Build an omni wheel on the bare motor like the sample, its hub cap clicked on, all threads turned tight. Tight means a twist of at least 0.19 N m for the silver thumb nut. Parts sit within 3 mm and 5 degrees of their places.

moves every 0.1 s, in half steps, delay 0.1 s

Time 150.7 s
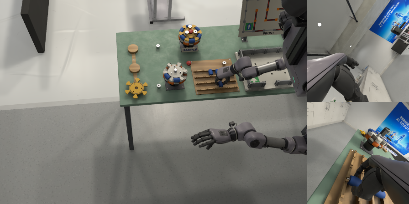C559 R611929545500600500400500507011t514528624i522564625m505543571r489540563l473538556e708847538 L562863412431565469570571493096t515512623i526395624m505394625r484394622l460398603e693857409

R493456499501502501500m500500497r500500497l500500498
R475442501500508506500m500500497l500501498
R450434500499514510500
R425436501499520516500m500500497r500501498l500501498
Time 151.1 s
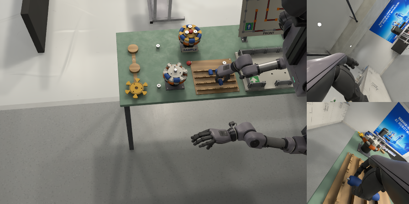C559 R608922545498600500400498510011t514528624i522564625m505544567r489540559l473538554e709846537 L562863412431565469570571493096t515512623i526395624m505394625r484394622l460398603e693857409

R408444499501524520500
R402454499502528521500
R402460499502530524500m500501498r500501498l500501499
R398458498504530525500
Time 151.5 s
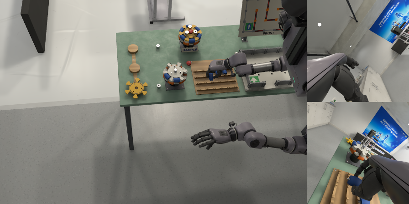C559 R591910545486599501404486526011t514528624i522564625m505544564r488541557l473539552e700851532 L562863412431565469570571493096t515512623i526395624m505394625r484394622l460398603e693857409

R401460498505528524500
R401462498506528522500
R401466498508528521500
R412476498506522517500
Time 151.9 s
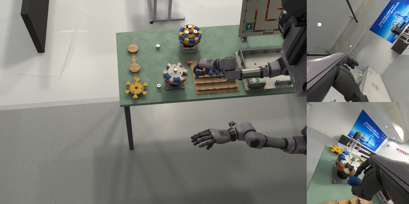C559 R569901545470595509416470545011t514528624i522564625m505545563r488542556l472540552e685857526 L562863412431565469570571493096t515512623i526395624m505394625r484394622l460398603e693857409

R429490497505516513500
R457510499503510508500
R482524499
R496520502
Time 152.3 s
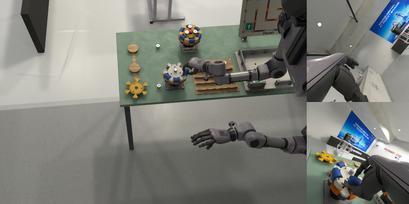C559 R554899545463591517425460554011t514528624i522564625m505545563r488542556l472540552e671859523 L562863412431565469570571493096t515512623i526395624m505394625r484394622l460398603e693857409

R499508501
hold
hold
Rt504511497r500501500l500501499
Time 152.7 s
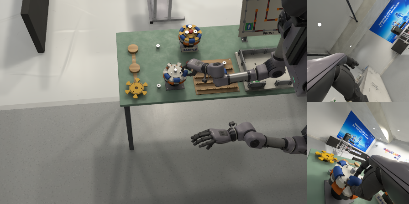C559 R553901545463591517426460554011t514528624i522564625m505545563r488542556l472540552e670859524 L562863412431565469570571493096t515512623i526395624m505394625r484394622l460398603e693857409

hold
hold
hold
R500504500500502500500
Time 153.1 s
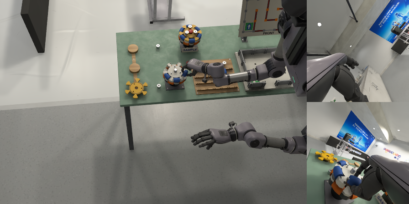C559 R553901545463591517426460554012t516528624i522565625m505545563r488543556l472541551e670859524 L562863412431565469570571493096t515512623i526395624m505394625r484394622l460398603e693857409

R499508499
R499510499500502500500
R500510500t501511497
R501510501
